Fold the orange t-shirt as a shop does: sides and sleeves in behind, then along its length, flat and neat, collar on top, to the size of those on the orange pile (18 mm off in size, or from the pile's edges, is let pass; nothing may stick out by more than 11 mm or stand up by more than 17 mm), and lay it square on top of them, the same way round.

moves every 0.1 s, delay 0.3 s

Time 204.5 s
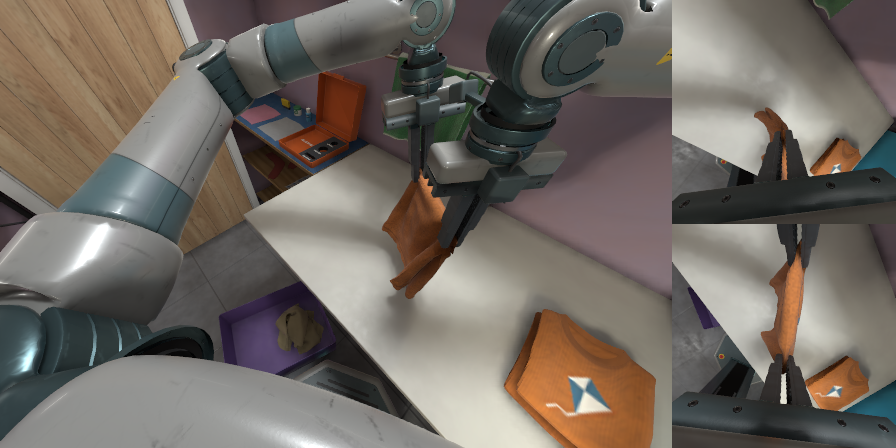C550 R548578304508600499599492506008e625514290 L545578345523597489597477505008e448535358 E518550

R518499486500492498500 L506498484500492500500
R517499487500492498500 L506498485500492499500
R515499489500493498500 L505499486499493499500
R513499490500494498500 L504499488499494500500
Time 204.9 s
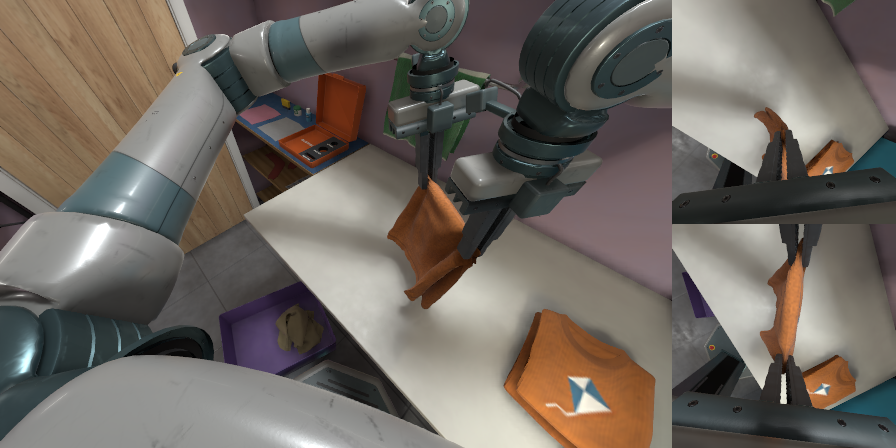C550 R554578299511599499598489516008e630515286 L547578340524597491596477515007e450533358 E518550

R511499491499495498500 L503499490499495500500
R510499492499496498500 L503499491500495500500
L502499493
R503499496500498499500
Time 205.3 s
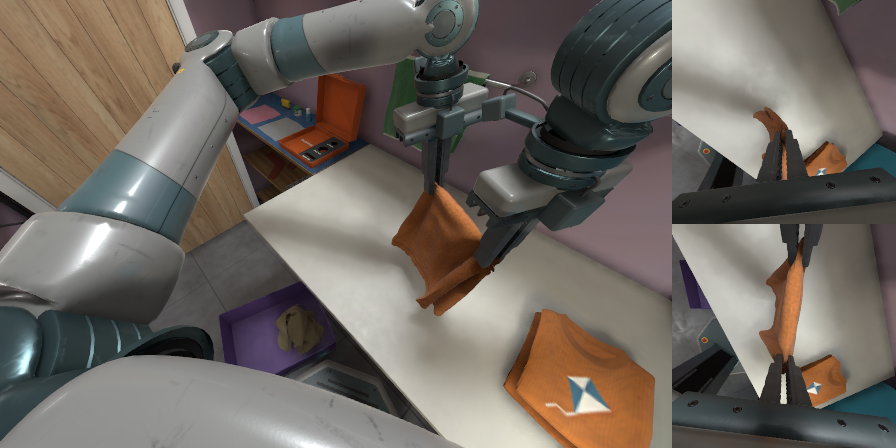C550 R559578295513599501596487523008e634516282 L549578336525596492595477523007e451532357 E518550

hold
hold
hold
hold
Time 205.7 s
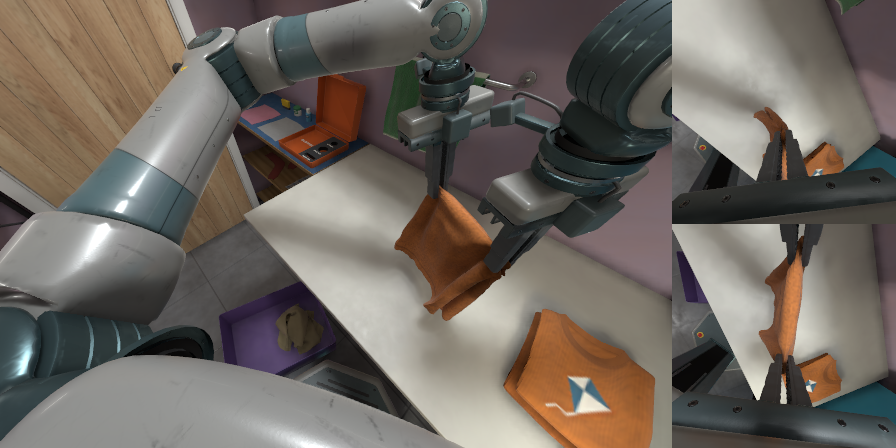C550 R562578294514599500595486527008e635516280 L550578334525596493594477526007e453531357 E518550

hold
hold
hold
hold
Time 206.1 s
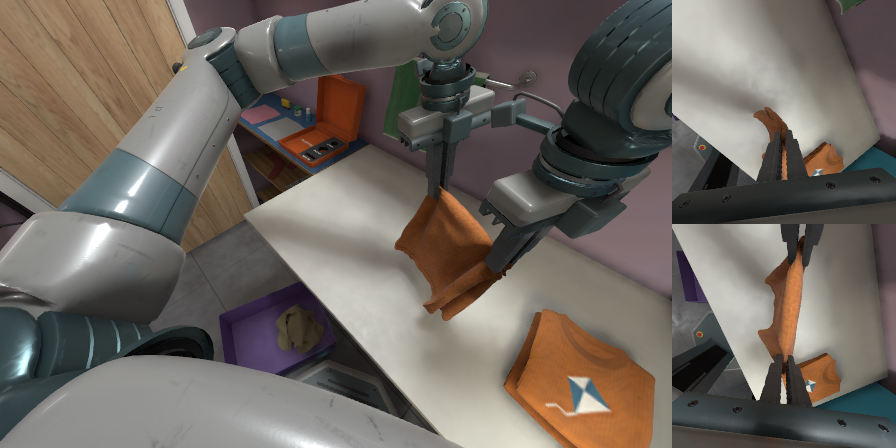C550 R562578293515599501595486527008e635516280 L550578334525596493594477526007e453531357 E518550

hold
L499499500
R499499500 L498499500 B500500499
R498499501500499500500 L497499501 B499500498
R498499502 L497499502500499500500 B499500497
R497499503 L496499502 B498501496
R497499504500498500500 L495498503500498500500 B498501495
R496499505 L494499505500498500500 B498501493
R495499506500498500500 L493499506500498500500 B498501492
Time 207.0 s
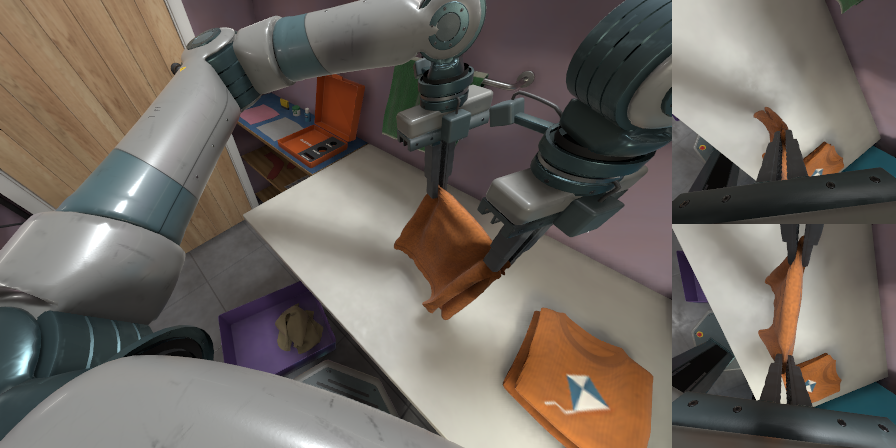C550 R562578294514599501595486528008e635516280 L550578334525596493594477527007e452531357 E518550

R495499507501498500500 L493499507500498500500 B497501491
R495499508501497500500 L491499507500497500500 B496501490
R494499509501497500500 L490498507500497500500 B496501489
R494499509500497500500 L489499508501496500500 B496501488
